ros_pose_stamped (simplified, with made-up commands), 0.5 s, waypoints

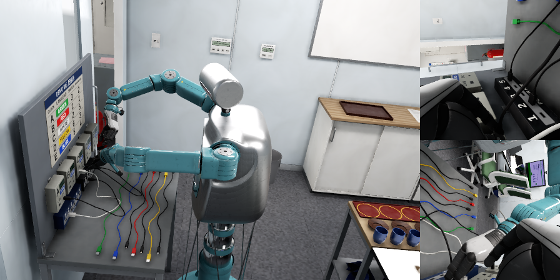R 581 -149 281, 48 36 -80, -60 80 0, 13, tips 15 27 124, 15 67 125, 6 43 74. L 620 -87 180, 74 0 -67, -1 100 0, 1, tips 16 -36 124, 16 -59 125, 7 -45 63. Base. Camera 155 1372 1138, -4 -89 -46, -99 -1 10
right_pose: {position: {x: 0.5812, y: -0.1493, z: 0.2813}, orientation: {x: -0.302, y: 0.899, z: 0.100, w: 0.300}}
right_gripper: {position: 0.0133}
right_thumb: {thumb_x: 0.0155, thumb_y: 0.0268, thumb_z: 0.1240}
right_index: {index_x: 0.0149, index_y: 0.0669, index_z: 0.1254}
right_middle: {middle_x: 0.0062, middle_y: 0.0433, middle_z: 0.0743}
left_pose: {position: {x: 0.6202, y: -0.0866, z: 0.1804}, orientation: {x: -0.004, y: 0.913, z: -0.001, w: 0.407}}
left_gripper: {position: 0.0009}
left_thumb: {thumb_x: 0.0156, thumb_y: -0.0358, thumb_z: 0.1242}
left_index: {index_x: 0.0161, index_y: -0.0586, index_z: 0.1253}
left_middle: {middle_x: 0.0069, middle_y: -0.0448, middle_z: 0.0627}
base: {forward: 0.0000, left: 0.0000, turn_left: 0.000}

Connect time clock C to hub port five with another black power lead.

right_pose: {position: {x: 0.5805, y: -0.1491, z: 0.2816}, orientation: {x: -0.301, y: 0.899, z: 0.100, w: 0.301}}
right_gripper: {position: 0.0137}
right_thumb: {thumb_x: 0.0155, thumb_y: 0.0264, thumb_z: 0.1243}
right_index: {index_x: 0.0152, index_y: 0.0668, index_z: 0.1253}
right_middle: {middle_x: 0.0061, middle_y: 0.0434, middle_z: 0.0746}
left_pose: {position: {x: 0.6222, y: -0.0865, z: 0.1824}, orientation: {x: 0.000, y: 0.925, z: -0.020, w: 0.378}}
left_gripper: {position: 0.0000}
left_thumb: {thumb_x: 0.0170, thumb_y: -0.0414, thumb_z: 0.1219}
left_index: {index_x: 0.0167, index_y: -0.0525, index_z: 0.1228}
left_middle: {middle_x: 0.0069, middle_y: -0.0448, middle_z: 0.0635}
base: {forward: -0.0002, left: -0.0001, turn_left: 0.000}
